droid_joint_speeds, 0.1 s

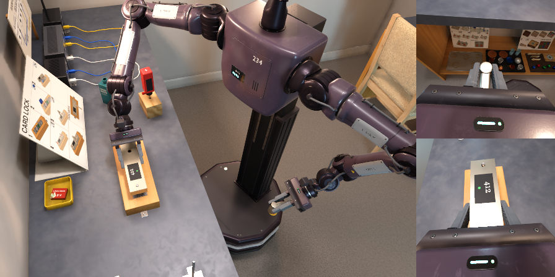R joints 81 63 -115 101 -15 16 -118, 516 -150 91, 30 70 -64, 92 -40 0, 58. L joints 6 90 -109 122 57 6 -135, 218 290 30, 73 -38 -57, -46 -89 0, 23. Torso joints 760. Base. Camera 814 510 1066, -46 -45 -77, -74 67 5

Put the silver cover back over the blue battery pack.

[-0.08, -0.03, -0.01, -0.03, 0.07, -0.02, -0.03, 0.56, 0.00, 0.00, 0.00, 0.00, 0.00, 0.00, 0.00, 1.00, 0.000, 0.000, 0.000, 0.00]
